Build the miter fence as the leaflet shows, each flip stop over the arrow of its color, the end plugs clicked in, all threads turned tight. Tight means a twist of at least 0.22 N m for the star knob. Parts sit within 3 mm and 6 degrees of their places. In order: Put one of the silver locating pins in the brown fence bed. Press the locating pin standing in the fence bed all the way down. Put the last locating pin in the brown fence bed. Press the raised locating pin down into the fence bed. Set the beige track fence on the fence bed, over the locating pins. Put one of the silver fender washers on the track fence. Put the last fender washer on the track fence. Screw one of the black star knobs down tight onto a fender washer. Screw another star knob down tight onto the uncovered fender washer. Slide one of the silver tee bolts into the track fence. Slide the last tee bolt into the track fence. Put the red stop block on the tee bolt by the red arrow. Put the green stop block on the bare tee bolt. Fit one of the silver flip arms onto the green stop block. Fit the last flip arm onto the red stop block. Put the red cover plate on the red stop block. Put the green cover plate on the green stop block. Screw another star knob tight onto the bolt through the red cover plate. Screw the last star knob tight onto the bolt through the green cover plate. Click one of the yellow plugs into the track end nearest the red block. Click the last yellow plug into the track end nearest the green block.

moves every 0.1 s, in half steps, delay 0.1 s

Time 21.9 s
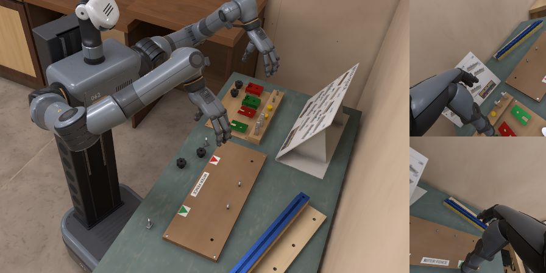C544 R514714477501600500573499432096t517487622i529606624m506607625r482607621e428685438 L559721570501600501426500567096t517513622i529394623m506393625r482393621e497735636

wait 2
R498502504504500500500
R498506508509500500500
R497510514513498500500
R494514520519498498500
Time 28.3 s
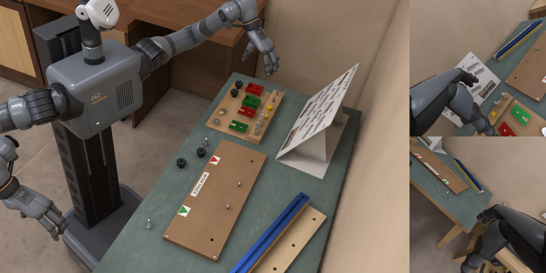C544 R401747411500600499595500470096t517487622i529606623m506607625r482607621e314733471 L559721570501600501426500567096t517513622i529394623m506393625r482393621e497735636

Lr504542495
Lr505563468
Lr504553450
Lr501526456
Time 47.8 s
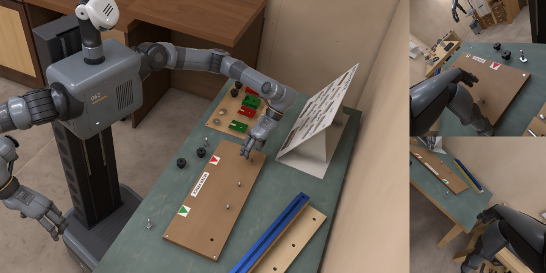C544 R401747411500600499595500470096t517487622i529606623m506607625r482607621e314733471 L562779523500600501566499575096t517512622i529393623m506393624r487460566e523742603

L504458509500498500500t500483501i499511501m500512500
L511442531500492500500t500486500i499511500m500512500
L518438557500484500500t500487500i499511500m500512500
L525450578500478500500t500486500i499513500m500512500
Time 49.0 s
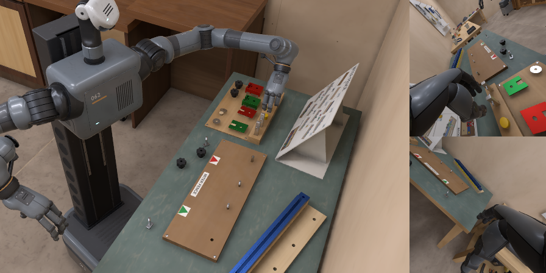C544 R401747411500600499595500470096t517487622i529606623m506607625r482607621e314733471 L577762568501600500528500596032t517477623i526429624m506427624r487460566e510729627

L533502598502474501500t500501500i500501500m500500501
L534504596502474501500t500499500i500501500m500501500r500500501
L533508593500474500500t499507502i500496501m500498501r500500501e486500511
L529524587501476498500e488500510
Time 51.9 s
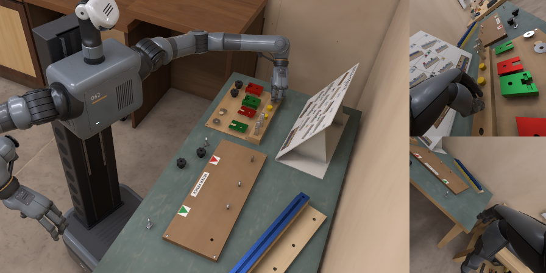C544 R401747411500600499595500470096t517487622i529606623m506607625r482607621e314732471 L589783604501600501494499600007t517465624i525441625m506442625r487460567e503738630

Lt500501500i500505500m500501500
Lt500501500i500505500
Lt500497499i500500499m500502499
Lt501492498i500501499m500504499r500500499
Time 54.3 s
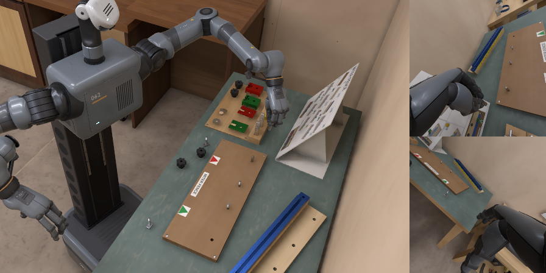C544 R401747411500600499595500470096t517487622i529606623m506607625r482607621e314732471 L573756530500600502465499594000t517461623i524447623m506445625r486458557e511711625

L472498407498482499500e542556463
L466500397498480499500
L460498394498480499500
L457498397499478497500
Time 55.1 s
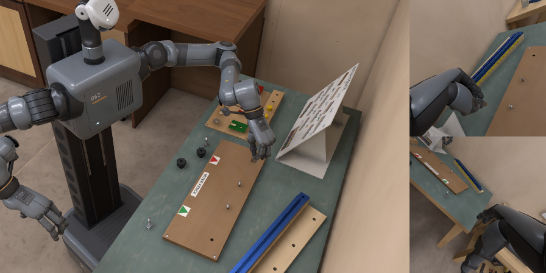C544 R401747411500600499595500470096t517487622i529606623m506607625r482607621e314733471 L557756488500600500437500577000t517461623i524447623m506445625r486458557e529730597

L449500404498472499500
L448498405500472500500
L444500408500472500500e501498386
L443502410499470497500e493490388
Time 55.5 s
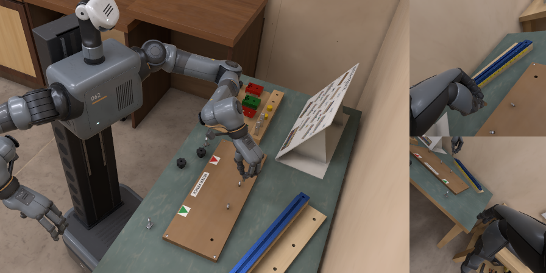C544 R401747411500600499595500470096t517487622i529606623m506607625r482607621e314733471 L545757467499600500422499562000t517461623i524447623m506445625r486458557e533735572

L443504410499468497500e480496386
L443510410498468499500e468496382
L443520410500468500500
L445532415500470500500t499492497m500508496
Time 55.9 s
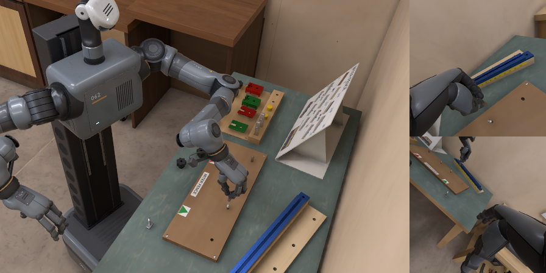C544 R401747411500600499595500470096t517487622i529606623m506607625r482607621e314732471 L533759447500600500409500541000t517461623i524447623m506445625r486458557e528734547

L449550424498472499500
L457566435498474499500
L469576455497482501500
L483576476497490501500i500501500
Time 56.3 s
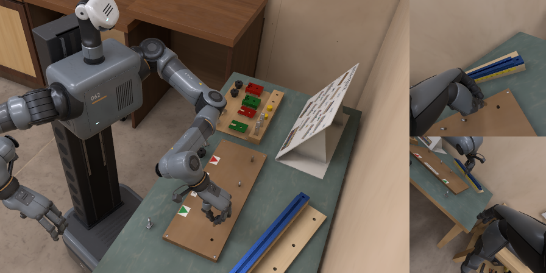C544 R401747411500600499595500470096t517487622i529606623m506607625r482607621e314733471 L523771431500600500402500522000t517462623i524447623m506445625r486458557e516736526

L494558490e486520493
L499534497e497508501
L502516501
Lt499495499i501500500m500506497
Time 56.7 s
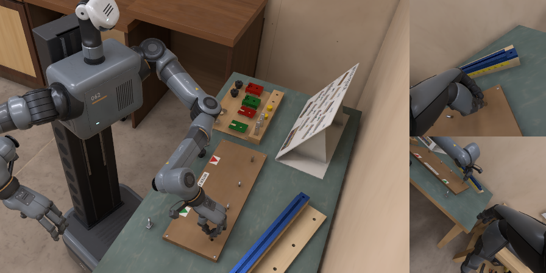C544 R401747411500600499595500470096t517487622i529606623m506607625r482607621e314733471 L522782429500600500402500519000t517462623i524447624m506445625r486458557e511740523

hold
hold
Lt499494498
hold
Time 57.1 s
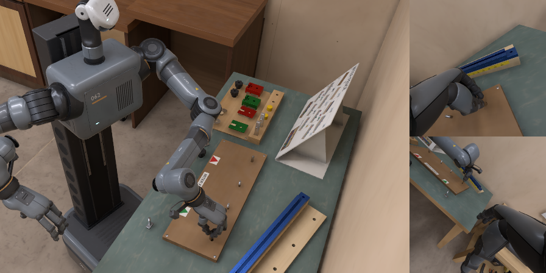C544 R401747411500600499595500470096t517487622i529606623m506607625r482607621e314733471 L522782429500600499402500519000t517462623i524446624m506445625r486458557e512740523

hold
L500500500501500498500
L500502500502500496500
L502502501501500494500
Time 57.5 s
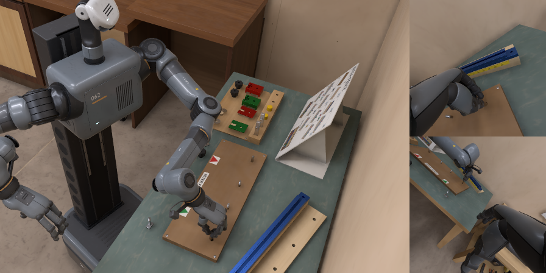C544 R401747411500600499595500470096t517487622i529606623m506607625r482607621e314733471 L522782429501600500402501519000t517462623i524446624m506445625r486458557e512740523

L504502502502500492500
L504502502502500492500
hold
hold
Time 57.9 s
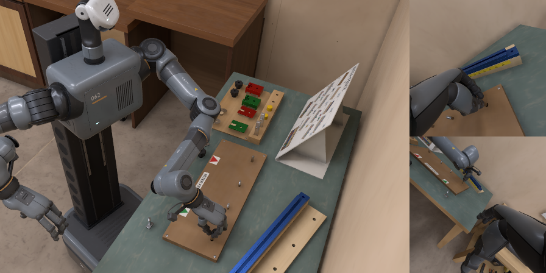C544 R401747411500600499595500470096t517487622i529606623m506607625r482607621e314733471 L522783429506600501402506519000t517462623i524446624m506445625r486458557e511740523

L500500500
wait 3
L500504500
L502506501
L502508501
L502508501
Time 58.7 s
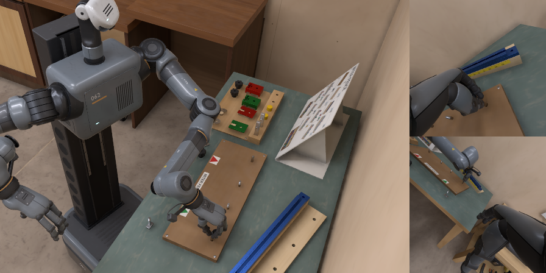C544 R401747411500600499595500470096t517487622i529606623m506607625r482607621e314733471 L523784429506600501402506519000t517462623i524446624m506445625r486458557e511740523

L499510502
L499510502
L500510500500500500500t500493498m500507497
Lt500492498i500501500
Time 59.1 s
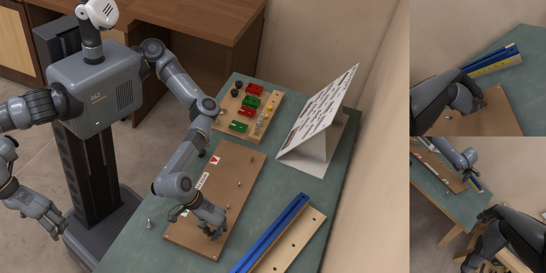C544 R401747411500600499595500470096t517487622i529606623m506607625r482607621e314733471 L523785430506600501402506519000t517462623i524446624m506445624r486458557e511741523

L500508500t500491497i500502499
L500508500500500500500
Lm500507496
hold
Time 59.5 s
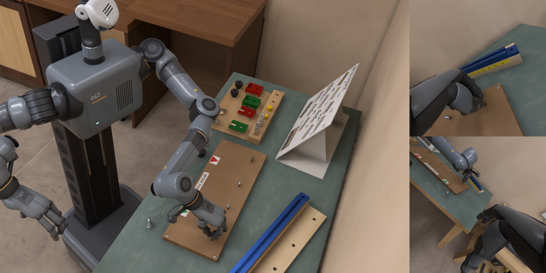C544 R401747411500600499595500470096t517487622i529606623m506607625r482607621e314733471 L523785429507600501402507519000t517461623i524446624m506445624r486458557e511741523

hold
Lt500496499i500501500m500504499
Lt500500501i500500501m500500501
Lt500501500i500499500m500499500
Lt500501500i500498500m500498500
Lt500502499i500497499m500498499
Lt500503500i500497500m500497500
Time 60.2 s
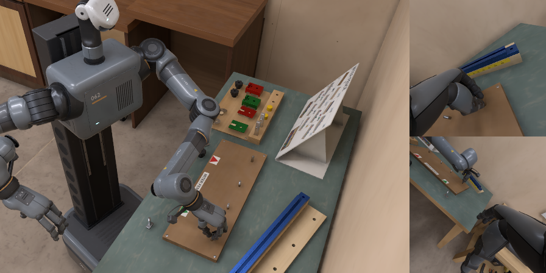C544 R401747411500600499595500470096t517487622i529606623m506607625r482607621e314733471 L523786429507600501402506519003t517463624i524445624m506443624r486458557e511741523

Lt500510500i501490500m500490500r500501504
Li501490501m500489500r500502506
Lm500492500r500502508
Li500496501m500498500
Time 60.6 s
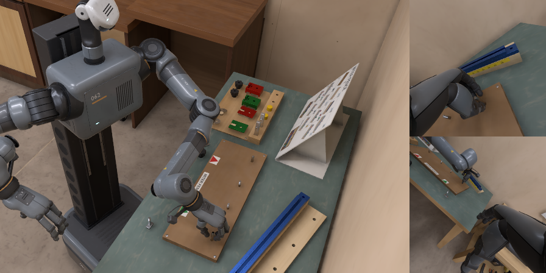C544 R401747411500600499595500470096t517487622i529606623m506607625r482607621e314733471 L523786429506600501402506519019t517471623i525437624m506435624r487459560e511741523

Lr500500504
Li500499500
hold
Lr500500501
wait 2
L500492500
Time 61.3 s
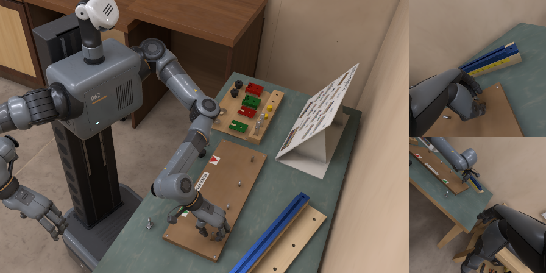C544 R401747411500600499595500470096t517487622i529606623m506607625r482607621e314733471 L523786429506600501402506519025t517474623i525433625m506433624r487460566e511741523

L500478500
L499468502
L501466503
L502472501
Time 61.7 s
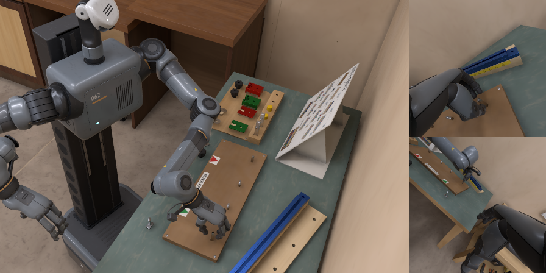C544 R401747411500600499595500470096t517487622i529606623m506607625r482607621e314733471 L522782429506600501402506519025t517474623i525433625m506433624r487460567e511740523

hold
L500498500
hold
hold
Lt504499500i500495501m500499501
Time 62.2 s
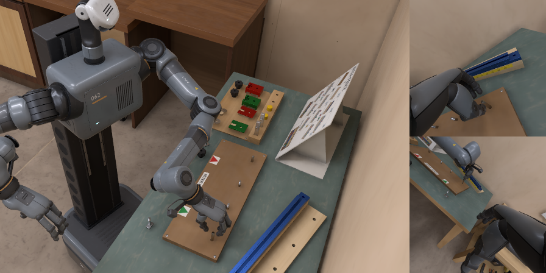C544 R401747411500600499595500470096t517487622i529606623m506607625r482607621e314733471 L523778429506600501402506519025t517474623i525433625m506433624r487460567e511739523

Lt527488498i502478501m500486504r500501507
Lt547468486i505448491m500460503r500491533
Lt547450470i506440479m500432489r497450552
Lt523441458i505452475m500436480r492407531
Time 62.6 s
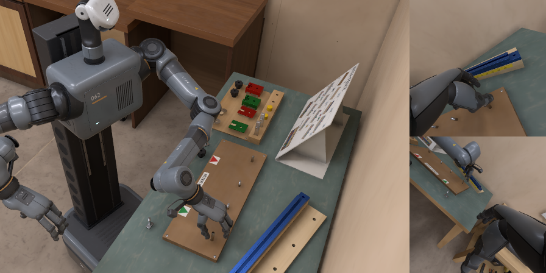C544 R401747411500600499595500470096t517487622i529606623m506607625r482607621e314733471 L523778429506600501402506519038t554456618i529397623m506407629r487459587e511739523

Lt495449462i503473480m500455475r491405498
hold
Lt489488492i500502502m500493494
Lt498504506i495544519m500518512r501505504
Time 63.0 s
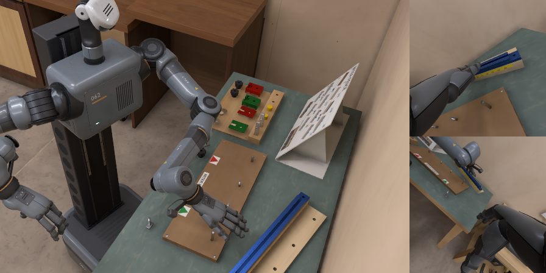C544 R401747411500600499595500470096t517487622i529606623m506607625r482607621e314733471 L523778429506600501402506519027t561399575i533360600m506350605r478359601e511739523

Lt499517516i492586503m500575519r505553521
Lt490527522i493587466m500606484r509596498
Lt477530520i496554448m500586449r507592457
Lt480524515i499517462m500541446r504554442
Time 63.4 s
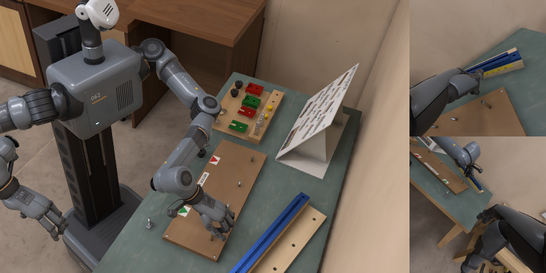C544 R401747411500600499595500470096t517487622i529606623m506607625r482607621e314733471 L523778429506600501402506519000t556417593i524452592m506441612r485432614e511739523

Lt488511505m500507471
Lt495504501i500500496m500501492r500501487
Lt497500497i500500498m500499494r500499494
L494508499501500503500t498502500i500500498
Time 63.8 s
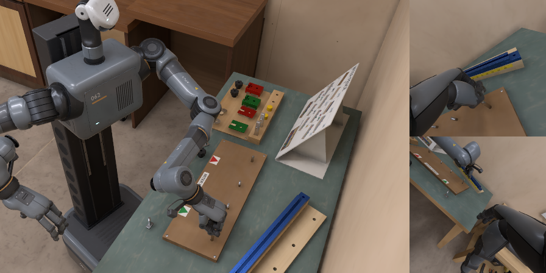C544 R401747411500600499595500470096t517487622i529606623m506607625r482607621e314733471 L523778429506600501402506519000t540433601i525458568m506461569r487464563e511739523

L482524495501500507500t499502501i500500498
L477536493500500509500t499501501
L481536493498500508500t499501500i500499498e492510498
L488532496
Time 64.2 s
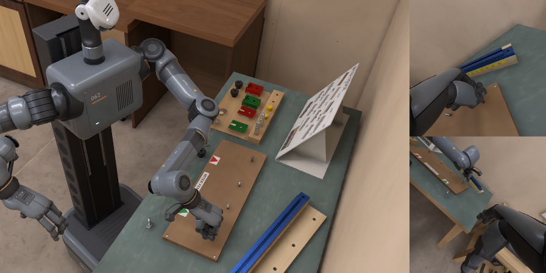C544 R401747411500600499595500470096t517487622i529606623m506607625r482607621e314733471 L519784428502600501402501519000t539436602i525458566m506460565r487463559e510741522

L496526500t499500500i500500498
L497522501t498499500
L499520502i500501499
L499526502t499499500
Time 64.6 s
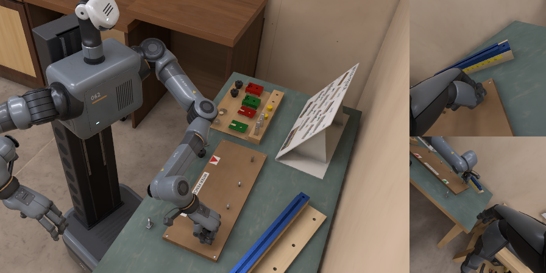C544 R401747411500600499595500470096t517487622i529606623m506607625r482607621e314732471 L518789428501600500402501519000t538436602i525457565m506460564r487463559e509743522

L499534502501500503500
L499538502
L498544504
L500544504
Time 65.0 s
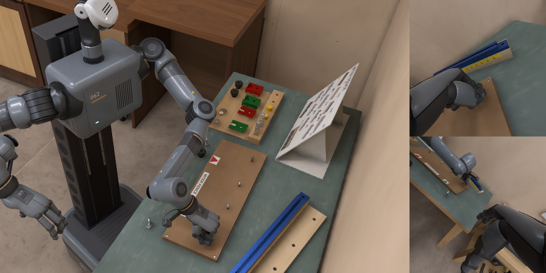C544 R400747412500600499595500470096t517487622i529606623m506607625r482607621e314732471 L517791428502600500402502519000t538437602i525458565m506460564r487463559e508744522

Lm500499502
hold
hold
L505544503m500498502
L507548504
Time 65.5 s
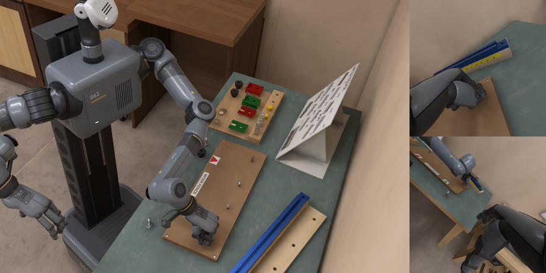C544 R400747412500600499595500470096t517487622i529606623m506607625r482607621e314732471 L517791428503600499402503519000t538437602i525458565m506460564r487463559e508744522

Li500500499m500498502
hold
Lt500499499m500498503
hold
L505538503
L505528503
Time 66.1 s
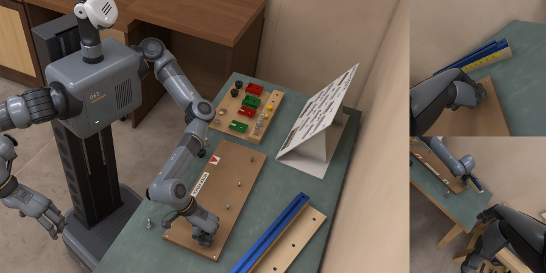C544 R400747412500600499595499470096t517487622i529606623m506607625r482607621e314732471 L517792428504600499402504519000t538436602i525457565m506459564r487463559e507745522

L506516501t499499500m500499503
L506502501
L506484501
L504464500e511480501
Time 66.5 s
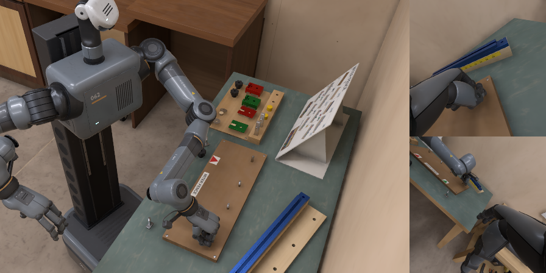C544 R401747411500600499595500470096t517487622i529606623m506607625r482607621e314733471 L518792428501600501402501519000t538437602i525457565m506459566r487463559e508744522

L500450500m500501499
L499452502m500501498
L499462502
L502480501
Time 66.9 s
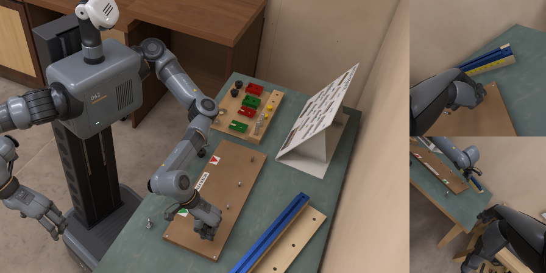C544 R401747411500600499595500470096t517487622i529606623m506607625r482607621e315732471 L518782428500600500402500519000t538437602i525457565m506459566r487463559e510741522

hold
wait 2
Li500501500
Lt499505506i499505512m500501504
L500500500t498525518i499500539m500501522r500500501
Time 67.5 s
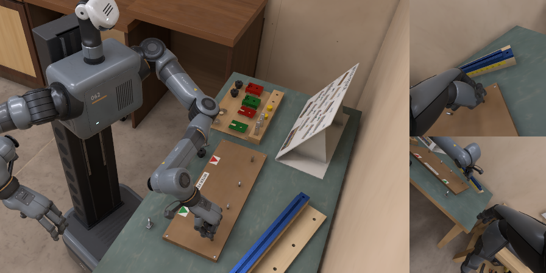C544 R401747411500600499595500470096t517487622i529606623m506607625r482607621e314732471 L518781428500600500402500519000t538437602i525457565m506459565r487463559e510740522

Lt490551522i501470558m500473551r500499504
Lt487561514i504440551m500440554r500498506
Lt483550503i505439525m500441537r500498506
Lt486532496i504462501m500455510r500498504
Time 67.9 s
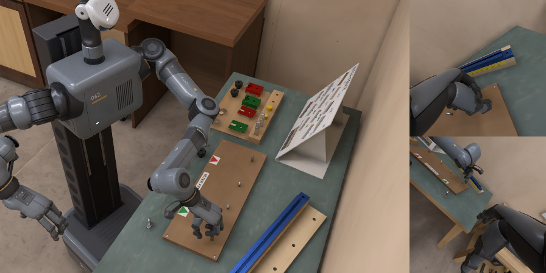C544 R401747411500600499595500470096t517487622i529606623m506607625r482607621e314732471 L518781428500600500402500519028t531481626i525435623m506440614r487462563e510740522

Li502484496m500480499
Lm500490499
hold
hold
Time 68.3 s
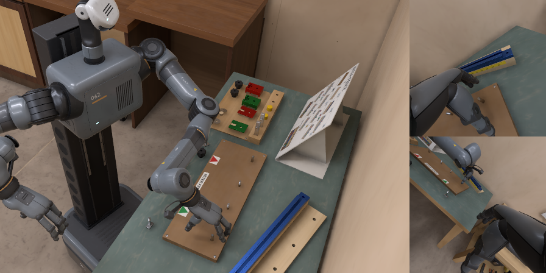C544 R401747411500600499595500470096t517487622i529606623m506607625r482607621e314732471 L518781428500600500402500519096t517513622i529397625m506394624r487460567e510740522

hold
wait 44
L502496501t500497501i500501500m500501500
L506478501500502500500t500487502i499506501m500507500
L520460501500506500500t500482502i499511501m500512500
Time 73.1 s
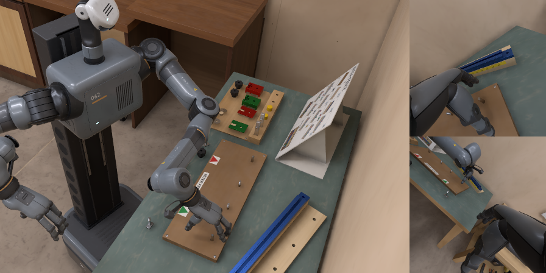C544 R401747411500600499595500470096t517487622i529606623m506607625r482607621e314732471 L518780428500600500402500519096t517512622i529398625m506393625r487460567e510740522

L551462502500514500500t500485501i499509499m500512500
L580474501500522500500t500489500m500512500
L598486501500528500500t500496500i500505499m500512500e536482534
L602496503500530500500t500496500i500499500m500501500e534482534
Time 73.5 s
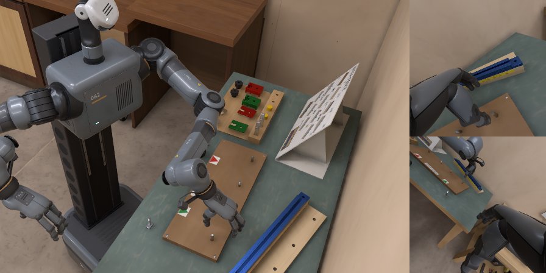C544 R401747411500600499595500470096t517487622i529606623m506607625r482607621e314732471 L531773428500600500405500531069t517494624i528409625m506408625r487460567e515736525

L602500503500528500500t501482498i499507500m500505499r500500499e526486532
L600500502500528500500t500498500i500502500m500502500r500500499e519486524
L598502501498528499500t500501500i500504500m500505500r500500501
L595504499498528499500i500502500m500503500r500500501
